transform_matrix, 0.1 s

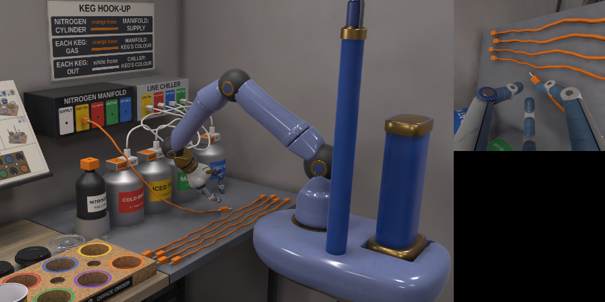R 496 -98 64, -28 -60 -75, 30 68 -66, 24, tips 0 -20 147, 18 10 146, -17 10 147. Base. Camera -568 1346 702, 56 -79 -26, -81 -58 2
matrix: -0.910 0.304 -0.282 0.496 0.414 0.684 -0.601 -0.098 0.010 -0.664 -0.748 0.064; gripper: 0.024; thumb: 0.000 -0.020 0.147; index: 0.018 0.010 0.146; middle: -0.017 0.010 0.147
base: 0.000 0.000 0.000

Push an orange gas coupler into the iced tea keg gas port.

matrix: -0.875 0.344 -0.341 0.491 0.484 0.627 -0.610 -0.108 0.004 -0.699 -0.715 0.050; gripper: 0.025; thumb: 0.000 -0.020 0.146
